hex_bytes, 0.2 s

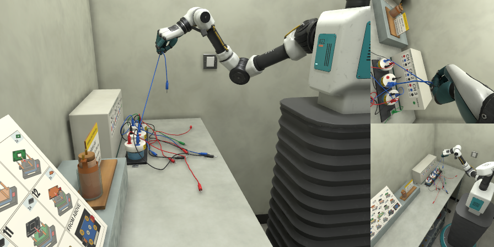R -106 96 1196, -46 86 21, -69 -20 -70, 0, tips 21 62 93, 20 53 111, 6 45 62, -10 43 56, -22 42 51. Base. Camera 512, 0 33 95, 100 0 0

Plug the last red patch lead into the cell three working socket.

828803829800800800FFF800800800800800800800800800800800800800800800800800800
